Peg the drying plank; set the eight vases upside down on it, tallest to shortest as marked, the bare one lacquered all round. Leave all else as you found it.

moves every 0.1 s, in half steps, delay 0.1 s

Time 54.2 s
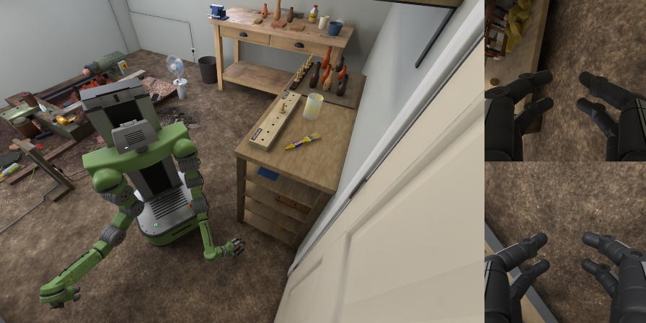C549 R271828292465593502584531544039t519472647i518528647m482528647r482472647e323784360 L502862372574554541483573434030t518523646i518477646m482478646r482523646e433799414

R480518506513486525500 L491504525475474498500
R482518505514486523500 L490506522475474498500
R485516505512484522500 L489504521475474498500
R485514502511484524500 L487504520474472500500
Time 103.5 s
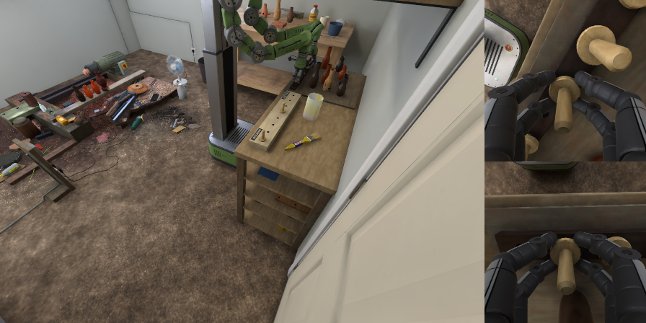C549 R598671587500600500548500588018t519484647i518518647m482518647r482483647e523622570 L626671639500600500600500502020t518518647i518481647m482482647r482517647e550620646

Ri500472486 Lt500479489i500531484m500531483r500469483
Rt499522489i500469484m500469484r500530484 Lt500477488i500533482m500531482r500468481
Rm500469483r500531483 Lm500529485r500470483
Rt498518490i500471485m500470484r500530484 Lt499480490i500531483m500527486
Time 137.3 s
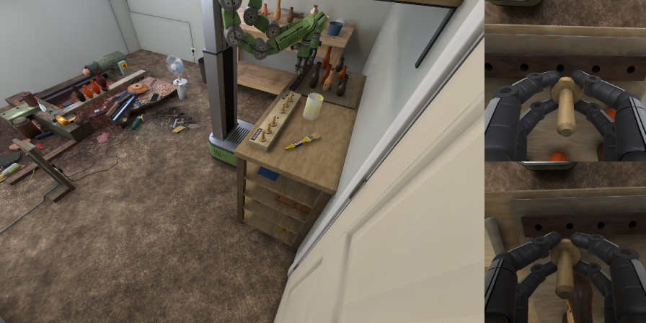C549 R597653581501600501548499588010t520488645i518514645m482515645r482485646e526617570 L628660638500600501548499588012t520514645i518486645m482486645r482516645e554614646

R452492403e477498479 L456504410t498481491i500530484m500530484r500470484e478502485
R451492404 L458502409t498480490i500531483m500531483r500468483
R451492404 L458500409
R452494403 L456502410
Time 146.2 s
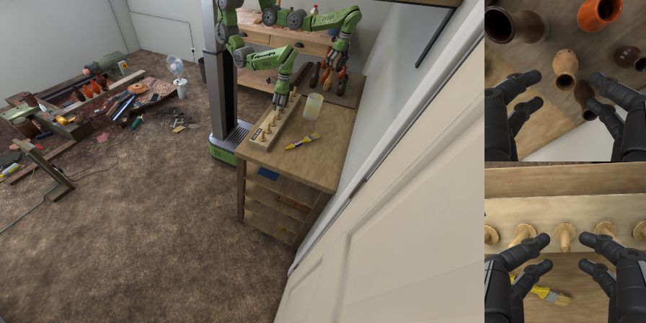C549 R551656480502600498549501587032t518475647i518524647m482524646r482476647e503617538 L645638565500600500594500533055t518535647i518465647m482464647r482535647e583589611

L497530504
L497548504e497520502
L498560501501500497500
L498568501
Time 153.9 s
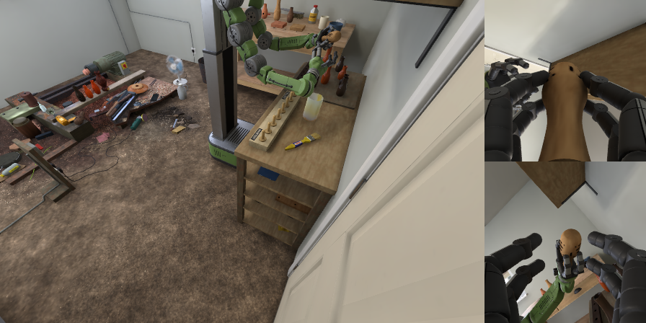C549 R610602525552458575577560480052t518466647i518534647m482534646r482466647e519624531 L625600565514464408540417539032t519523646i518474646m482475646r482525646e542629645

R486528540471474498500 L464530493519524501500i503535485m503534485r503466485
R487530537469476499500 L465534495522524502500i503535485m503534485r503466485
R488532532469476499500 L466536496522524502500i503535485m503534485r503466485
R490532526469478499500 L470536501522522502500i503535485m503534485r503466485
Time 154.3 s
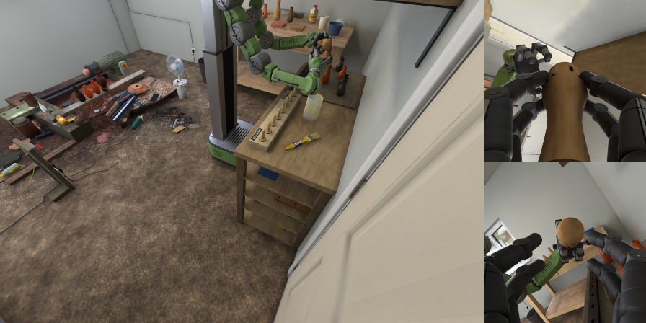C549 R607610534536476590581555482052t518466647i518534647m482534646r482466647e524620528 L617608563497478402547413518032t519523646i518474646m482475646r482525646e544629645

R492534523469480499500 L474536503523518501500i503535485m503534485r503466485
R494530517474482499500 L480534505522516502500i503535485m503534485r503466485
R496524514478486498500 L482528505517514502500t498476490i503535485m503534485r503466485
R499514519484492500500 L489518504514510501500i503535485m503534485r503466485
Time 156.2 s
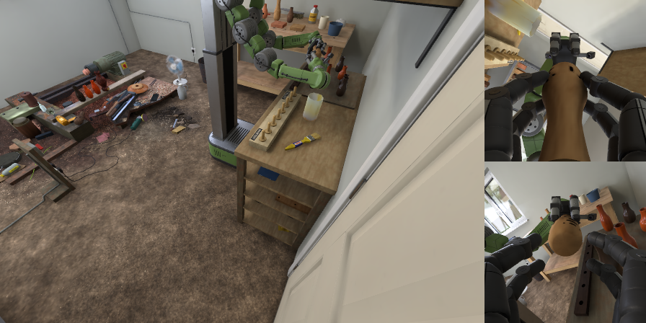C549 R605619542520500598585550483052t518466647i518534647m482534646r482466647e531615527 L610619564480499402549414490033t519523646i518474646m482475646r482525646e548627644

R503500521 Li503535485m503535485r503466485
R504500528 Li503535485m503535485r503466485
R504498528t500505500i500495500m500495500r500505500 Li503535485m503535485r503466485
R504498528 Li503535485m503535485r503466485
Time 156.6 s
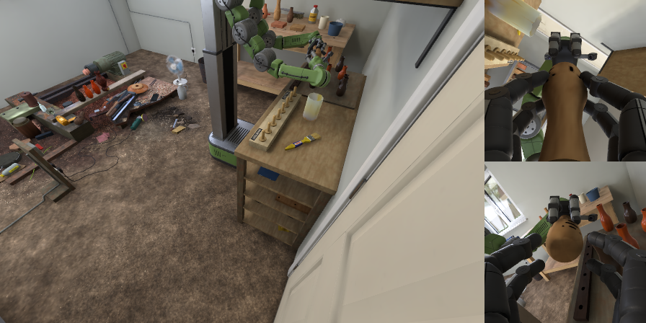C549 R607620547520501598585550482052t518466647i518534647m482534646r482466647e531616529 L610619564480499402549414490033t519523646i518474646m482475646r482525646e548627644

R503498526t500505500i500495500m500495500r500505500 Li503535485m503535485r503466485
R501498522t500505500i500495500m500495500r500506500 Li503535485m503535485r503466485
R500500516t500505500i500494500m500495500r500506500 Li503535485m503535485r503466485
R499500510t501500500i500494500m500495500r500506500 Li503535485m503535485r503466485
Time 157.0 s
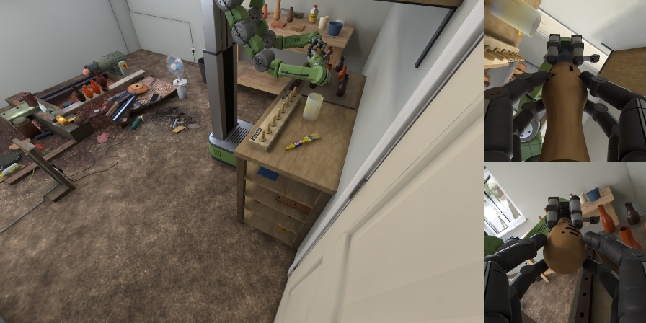C549 R608620552520501598585550482040t518472647i518528647m482528647r482472647e530618532 L610619564480499402549414490033t519523646i518474646m482475646r482525646e548627644

Rt500499500i500499500m500495500r500500499 Li503535485m504535485r504466485
R498498501t500506498i500491497m500493498r500509497 Li504535485m504535485r504466485
Rt500520493i500474490m500476491r500527490 Li504535485m504535485r504466485
Rt500526490i500466485m500469486r500536485 Li504535485m504535485r504466485
Li504535485m504535485r504466485
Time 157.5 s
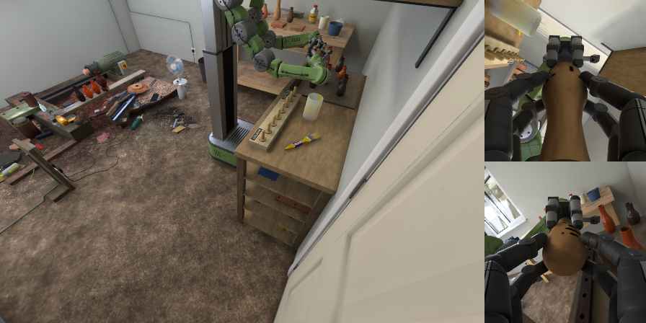C549 R608620553520501598585550483035t519474646i518525646m482524646r482474646e530618533 L610619564480499402549414490033t519523646i518474646m482475646r482525646e548627644

Rt499524491i500464484m500468486r500535485 Li504535485m504535485r504466485
Rt499527489i500460481m500464483r500538482 Li504535485m504534485r504466485
Rt499529487i500457477m500460479r500542478 Li504535485m504534485r504466485
Rt499531485i500455475m500459477r500543476 Li504535485m504534485r504466485
Lt499487496i502519494m502519494r502482494
R498496501 L497496502t499500500i500501500m500501500r500499500
L497494502t500501500i500499500m500499500r500501500
R498496501 Lt500501500i500499500m500499500r500501500
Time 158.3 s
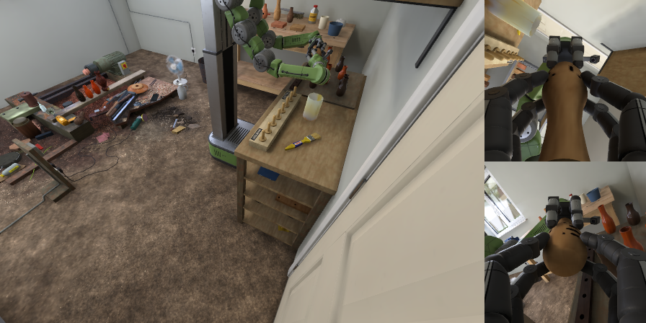C549 R608619553520501598585550483032t519476645i518525646m482523645r482476646e530618533 L610619564480499402550414490036t519525647i518473646m482474646r482526646e548627644

Lt500501500i500499500m500499500r500501500
Lt500502500i500499500m500498500r500502500
R496498497 L498498505t500510500i500492500m500491500r500509500
R496498493 L501500518t499514499i500488500m500487500r500511500
R495498487 L504500532t499511500i500490500m500491500r500508500
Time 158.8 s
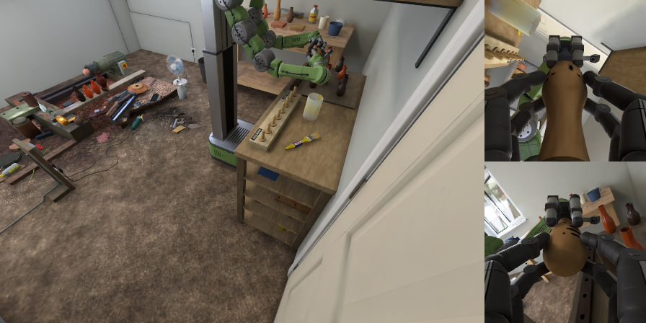C549 R608619552520501598585550483032t520477645i518525646m482523645r482476646e530618533 L610619564480499402549414490044t519529647i518469646m482470647r482530646e548627644

R495498482t498530486i501456476r501543477 L507500542t500504500i500497500m500496500
R493498479 L502498540
R493498476 L490494531t500499500m500501500
R492498474 L477488520t500499500
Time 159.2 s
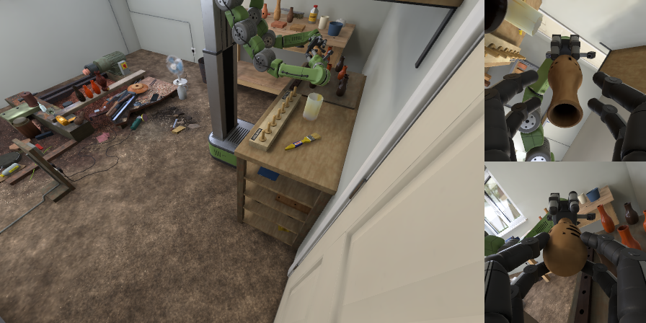C549 R607619549520501598585550483032t519476645i518525646m482523645r482476646e530617530 L611619572480499402550414491062t519539647i518461646m482461647r482537646e548627645

R492498477 L463484512
R492498482e502494492 L460482506e468490504
R494496485e501494490 L466486505e472486504
R495500491e503494494 L477492504e485492502
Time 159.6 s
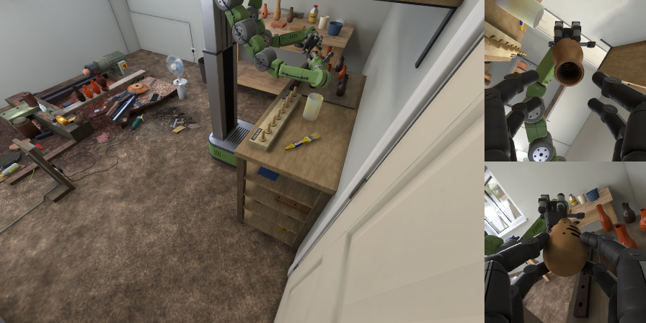C549 R606619543520501598585550482032t519476645i518525646m482523645r482476646e531615528 L605616575480500402549414490061t519538647i518462647m482462647r482537646e541626647

Re503494496 L489496501
hold
R499498503
hold
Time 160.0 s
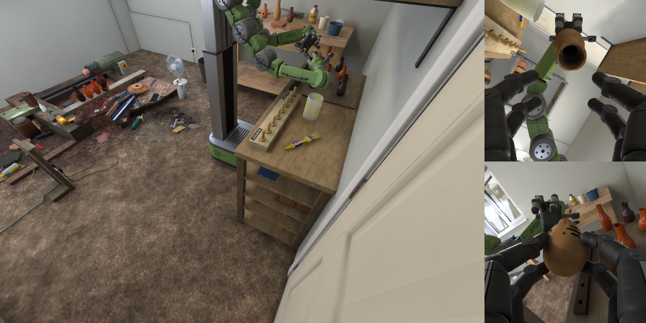C549 R606619542520501598585550482032t519476645i518525646m482523645r482476646e531615527 L602615575480499402549414490061t519538647i518462647m482462647r482537646e539625647

Ri501456476m501459477r501543477
Ri501456476m501459477r501543477
Ri501456476m501459477r501543477 B501495500
Ri501456476m501459477r501543477 B503486500
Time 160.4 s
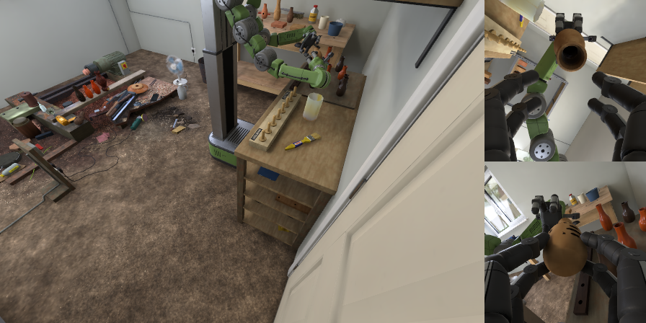C549 R606619542520501598585550482032t519476645i518525646m482523645r482476646e531615527 L602615575480499402549414491061t519538647i518462647m482462647r482537646e539625647

Ri501456476m501459477r501543477 B504476500
Ri501456476m501459477r501543477 L495498491502500499500 B506467500
Ri502456476m502459477r502543477 B508459500
Ri502456476m502459477r502542477 B509452500
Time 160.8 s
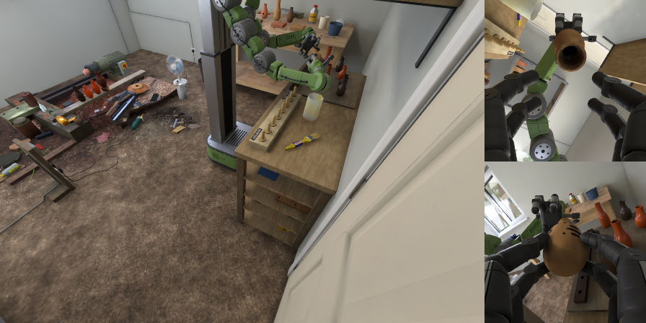C549 R602619532520501598585550482032t519476645i518525646m482523645r482476646e528615518 L599615565480499402549414491061t519538647i518462647m482462647r482537646e536625638

Ri502456476m502459477r502542477 B510446500
Ri502456475m502459477r502542477 B511442500
Ri502456475m502459477r502543477 B512439500
Ri502456476m502459477r502543477 L497500499 B512438500
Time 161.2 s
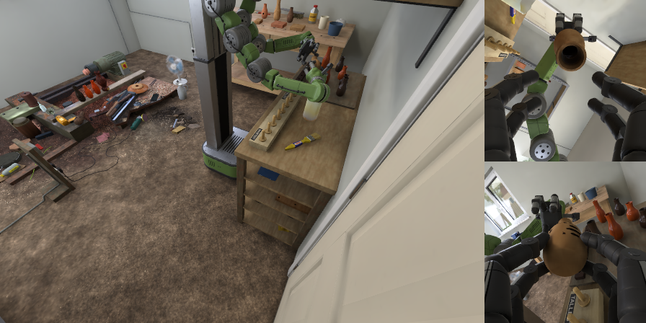C549 R594619508520501598585550482032t519476645i518525646m482523645r482476646e521615495 L591615541480500402549414490061t519538647i518462647m482462647r482537646e528625616

Ri502456476m502459477r502542477 B511439499
Ri502456475m502459477r502542477 B511440499
Ri502456475m502459477r502542477 B511443500
Ri502456475m502459477r502542477 B510448500
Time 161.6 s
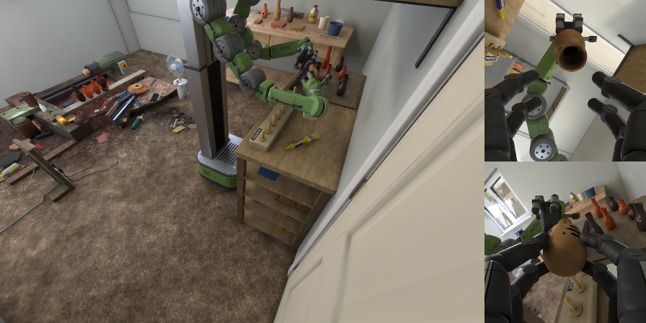C549 R585619481520501598585550482032t519476645i518525646m482523645r482476646e512615469 L582615514480500402549414490061t519538647i518462647m482462647r482537646e519625589

Ri502456475m502459477r502542477 B508455500
Ri502456475m502459477r502542477 B507462500
Ri502456475m502459477r502542477 B506471500
Ri502456475m502459477r502542477 B504480500
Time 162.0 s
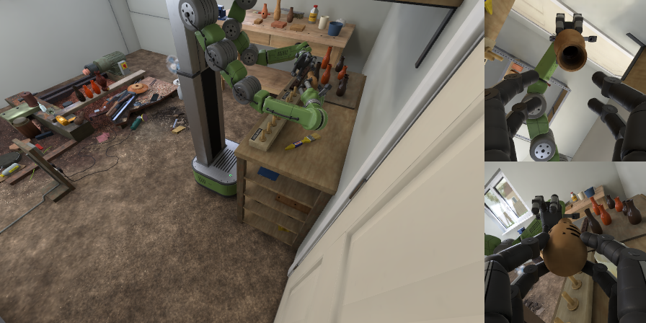C549 R579619463520501598585550482032t519476645i518525646m482523645r482476646e505615450 L575615496480500402549414490061t519538647i518462647m482462647r482537646e513625570

Ri502456475m502459477r502542477 B502489500
Ri502456475m502459477r502542477
Ri502456475m502459477r502542477
Ri502456475m502459477r502542477
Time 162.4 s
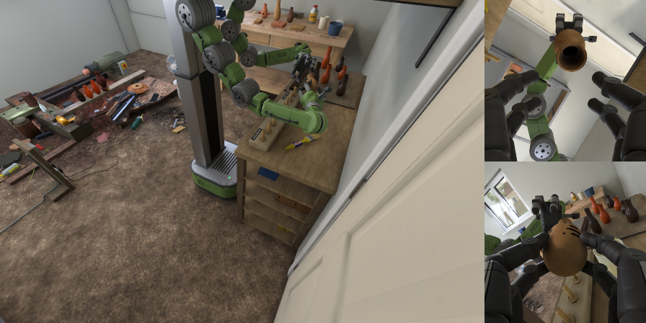C549 R578619459520501598585550482032t519476645i518525646m482523645r482476646e503615444 L574615492480500402549414490061t519538647i518462647m482462647r482537646e511625564

Ri502456475m502459477r502542477
Ri502456475m502459477r502542477
Ri502456475m502459477r502542477
Ri502456475m502459477r502542477
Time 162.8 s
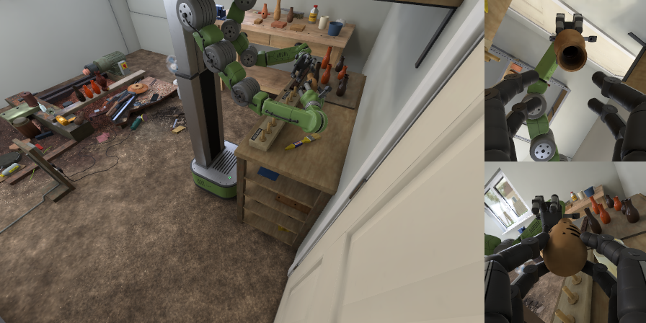C549 R578619459520501598585550482032t519476645i518525646m482523645r482476646e503615444 L575615493480500402549414490061t519538647i518462647m482462647r482537646e511625564

Ri502456475m502459477r502542477
Ri502456475m502459477r503542477
Ri503456475m503459477r503542477
R498502501i503456475m503459477r503542477 L498504501
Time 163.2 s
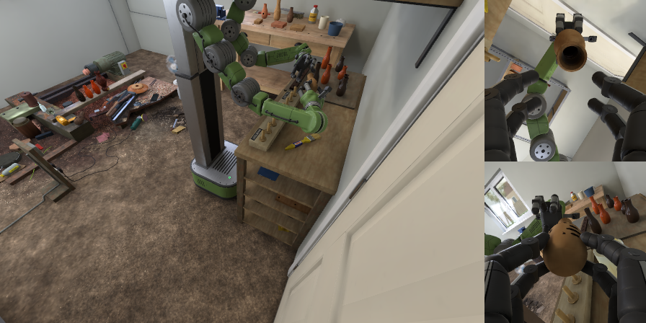C549 R578619459520501598585550482032t519476645i518525646m482523645r482476646e503615444 L574615492480500402549414490061t519538647i518462647m482462647r482537646e511625564

R497516499i503456475m503459477r503542477e502516499 L498516501e502518499
R498534501i503456475m503459477r503542477e502534499 L498532501e502536499
R498546501i503456475m503459477r503542477e502542499 L498544501e502544499
R498548501i503456475m503459477r503542477e502540499 L498550501e502544499
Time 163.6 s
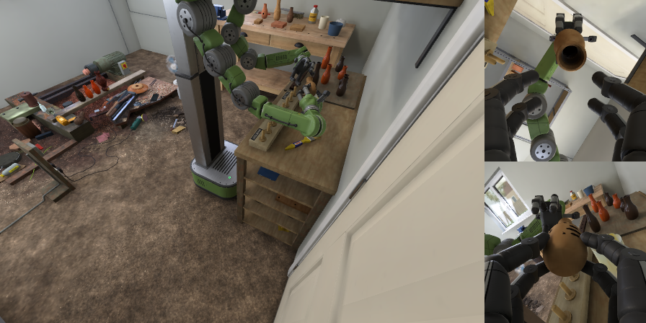C549 R578625459520501598585550482032t519476645i518525646m482523645r482476646e503619444 L574621493480500402549414490061t519538647i518462647m482462647r482537646e511629564

R498548501i503456475m503459477r503542477e502540499 L498550501e502544499
R497538502i503456475m503459476r503542477e502540499 L498538501e502542499
R497522502i503456475m503459476r503542477e502538499 L498522501e504536500
Ri503456475m503459476r503542477
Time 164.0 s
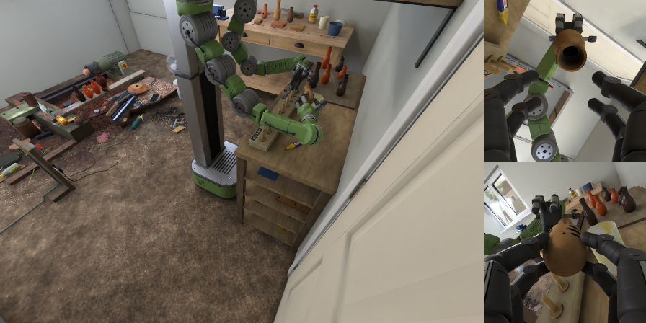C549 R578634459520501598585550482032t519476645i518525646m482523645r482476646e503628444 L575631492480500402549414490061t519538647i518462647m482462647r482537646e511639564

Ri503456475m503459477r503542477
Ri503456475m503459477r503542477
Ri503456475m503459477r503542477
Ri503456475m503459477r503542478
Ri503456475m503459477r503542478 L497502499501500497500t500496500i500504500m500504500r500496500
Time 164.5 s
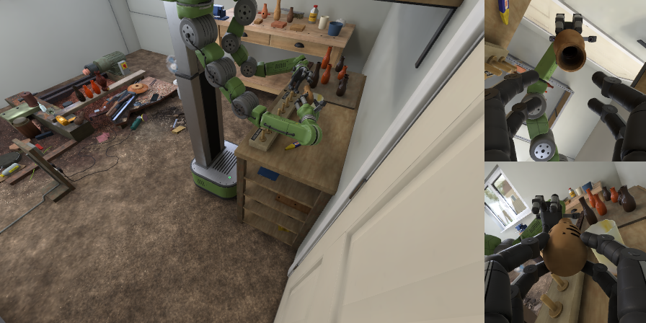C549 R578635459520501598585550482032t519476645i518525646m482523645r482476646e503630444 L575631493480500402549414490061t519538647i518462647m482462647r482537646e511641564

R496498497499502498500i503456475m503459477r503542478 L497504495503502494500t500495500i500505500m500505500r500495500
R493496492499504498500i503456475m503459477r503542478 L497504490505506488500t500495500i500505500m500505500
R491494489499508498500i503456475m503459477r503542478 L496506484507508480500t500499500i500501500m500501500r500499500
R489494485497510499500i503456475m503459477r503542478 L494510478511510475500t500494499i500509499m500509499r500492499
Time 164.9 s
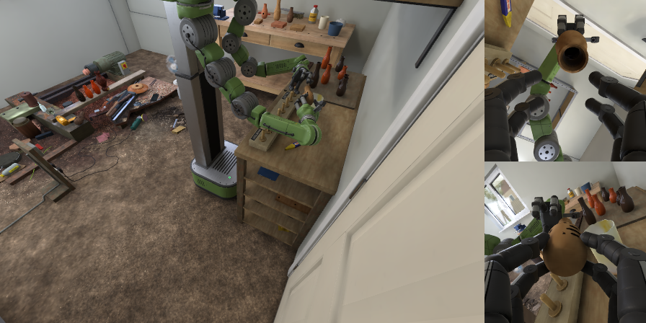C549 R577634458521501598585549481032t519476645i518525646m482523645r482476646e502631444 L574632491478503403545411487052t519534647i518466647m482466647r482534646e512641564

R486492483496510497500i503456475m503459477r503542478 L495512475513512470500t500499500i500501500m500501500r500499500
R486490480495512496500i503456475m503459477r503542478 L497512474512514468500t500494499i500508499m500508499r500492499
R485490477495514496500i503456475m503459477r503542478 L494514473512514468500t500500501i500499501m500498501r500501501
R484488475495516496500t498530486i503456475m503459477r504542478 L494514473510516469500m500498500
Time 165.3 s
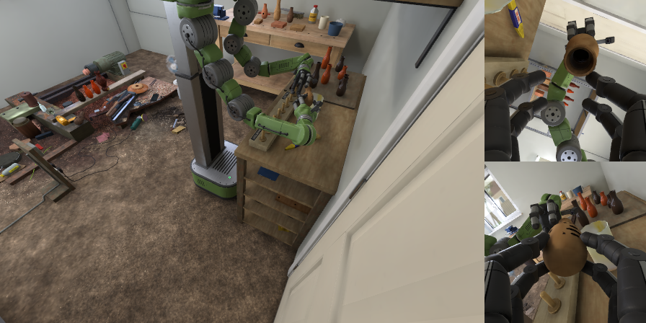C549 R575633454529504595584547472032t519476645i518525646m482523645r482476646e498634444 L574635486471516406523406477044t519530646i518470646m482471646r482530646e518640562

R483486473495516496500i503456475m504459477r504542478 L494512473510518469500
R482488471495516496500i504456475m504459477r504542478 L497512474509518467500t500501500i500499500
R482488471494518494500i504456475m504459477r504542478 L497512474509518467500
R483488473494518494500i504456475m504459477r504542478 L494512473508518470500
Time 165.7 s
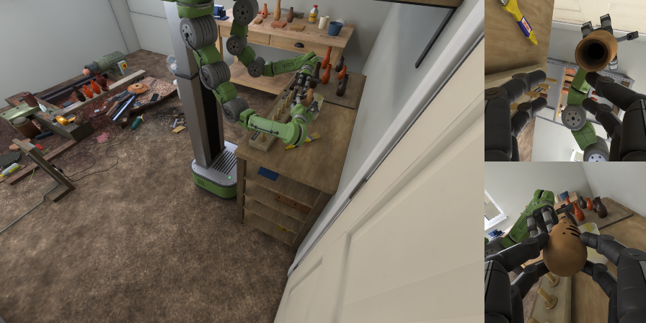C549 R572631448541506591581543460032t519476645i518525646m482523645r482476646e491637444 L573638480465531412497405468045t519531647i518470647m482469646r482530647e524638559

R482488471495516496500i504456475m504459477r504542478 L494512473508520470500
R482488471495516496500i504456475m504459477r504542478 L495512475508520470500
R483488473495518496500i504456475m504459477r504542478 L495512475507520471500
R483488473494518494500i504456475m504459477r504542478 L495512475507522471500
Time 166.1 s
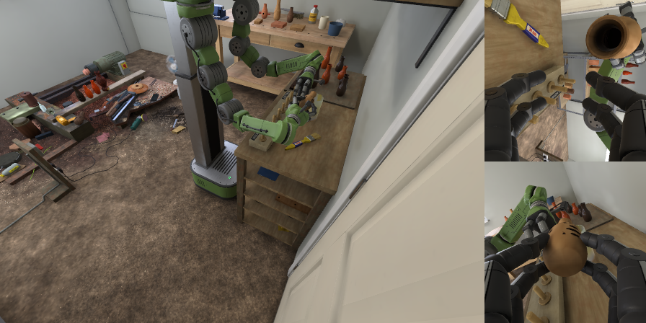C549 R569629441553508584576538448032t519476645i518525646m482523645r482476646e486640445 L572642474461545420470411465045t519531647i518470647m482469646r482530647e529637554

R483488473494516494500i504456475m504459477r504542478 L495510475507524471500
R483488473495516496500i504456475m504459477r504542478 L495510475505524472500
R483486473495518496500i504456475m504459477r504542478 L495512475505524472500
R483488473494518494500i504456475m504459477r504542478 L495512475506524474500
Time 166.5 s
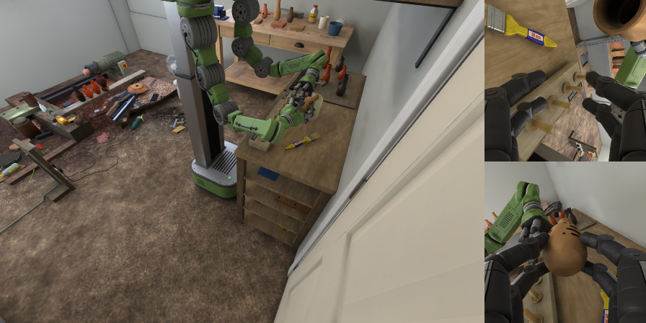C549 R566626435564510576570533437032t519476645i518525646m482523645r482476646e481642446 L571645468458557429446422469045t519531647i518470647m482469646r482530647e534634549

R483488473494518494500i504456475m504459477r504542478 L496512477506524474500
R483488473495518496500i504456475m504459477r504542478 L496512477503526473500
R483486473495518496500i504456475m504459477r504542478 L493512476504526475500
R484488475494516494500i504456475m504459477r504542478 L493510476504526475500
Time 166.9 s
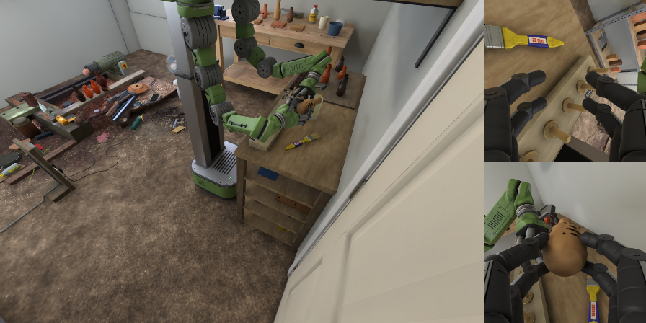C549 R563624428575510566561528426032t519476645i518525646m482523645r482476646e476644448 L570648463458568440426436479045t519531647i518470647m482469646r482530647e537632542

R484488475494516494500i504456475m504459477r504542478 L495512475504528475500
R483488473495518496500i504456475m504459477r504542478 L496512477504528475500
R483488473495518496500i504456475m504459477r504542478 L494510478503528477500
R483488473493518495500i504456475m504459477r504542478 L493510476503528477500
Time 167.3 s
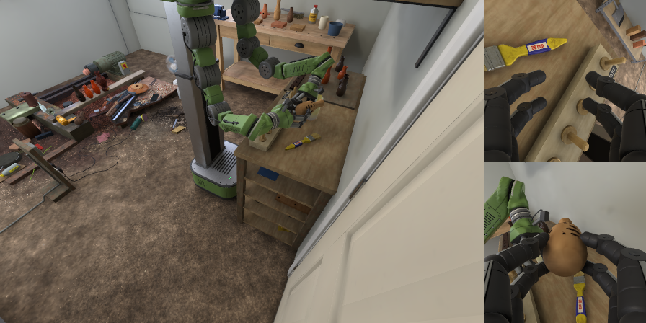C549 R559622421583510555552523418032t519476645i518525646m482523645r482476646e473645449 L569652457460578451413451494045t519531647i518470647m482469646r482530647e539629535

R484488475493518495500i504456475m504459477r504542478 L495512475503528477500
R484486475495518496500i504456475m504459477r504542478 L496512477503528477500
R484486475495516496500i504456475m504459477r504542478 L494510478504530479500
R484488475494516494500i504456475m504459477r504542478 L494510478504530479500
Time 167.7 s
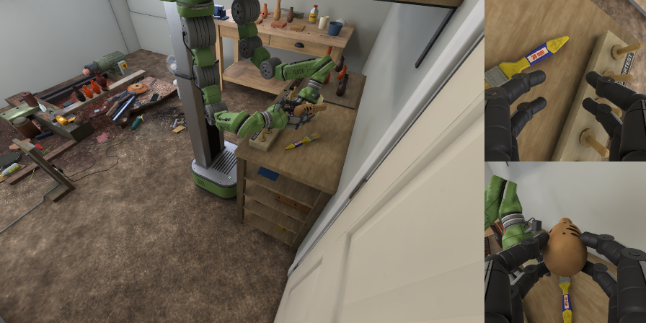C549 R556619414590509543541518410032t519476645i518525646m482523645r482476646e470646451 L569655452464585462407467513045t519531647i518470647m482469646r482530647e540627528

R484488475494518494500i504456475m504459477r504542478e493500504 L494512478504530479500e501496465
R484488475495518496500i504456475m504459477r504542478e487504510 L494512478504530479500
R485488477495518496500i504456475m504459477r504542478e490506510 L494510478504530479500
R485488477494518494500i504456475m504459477r505542478 L493510476504532479500
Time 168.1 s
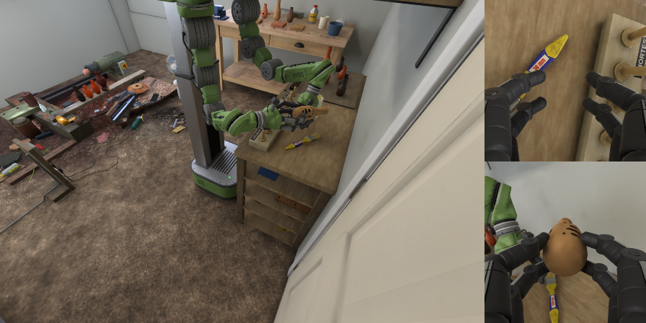C549 R553617407595508530529513405032t519476645i518525646m482523645r482476646e467647452 L568658446470592473408480534045t519531647i518470647m482469646r482530647e540625520

R484486475493518495500i504456475m504459477r505542478 L493512476504532482500
R484488475493518495500i504456475m504459477r505542478 L494512478504530482500
R485488474495518496500i504456475m505459477r505542478 L494512478505530481500
R485488474495518496500i504456475m505459477r505542478 L494510478506532483500
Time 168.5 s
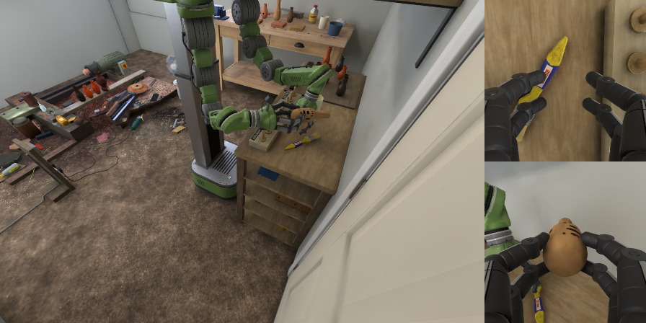C549 R549614401598505517516507402032t519476645i518525646m482523645r482476646e465648454 L567661441478596483417491555045t519531647i518470647m482469646r482530647e539622513

R485488477494516494500i505456475m505459477r505542478 L494510478506532483500
R485490478495516496500i505456475m505459477r505542478 L494512478506532483500
R487490482495514496500i505456475m505459477r505542478 L494512478506532483500
R489490485495512496500i505456475m505459477r505542478 L494512481505532484500
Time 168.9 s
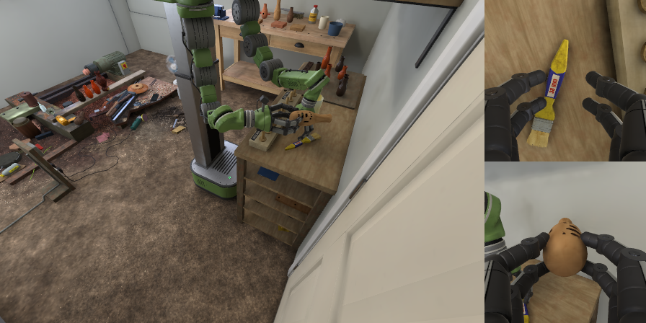C549 R546612394600503504504503400032t519476645i518525646m482523645r482476646e463649456 L566664436488599493432497574045t519531647i518470647m482469646r482530647e537619506

R491492489496510497500i505456475m505459477r505542478 L494510481506530485500
R493494492497508499500i505456475m505459477r505542478 L494508485505524488500
R494496494499506498500i505456475m505459477r505542478 L497504490502516492500
R496496497499504498500i505456475m505459477r505542478 L497502495502510495500
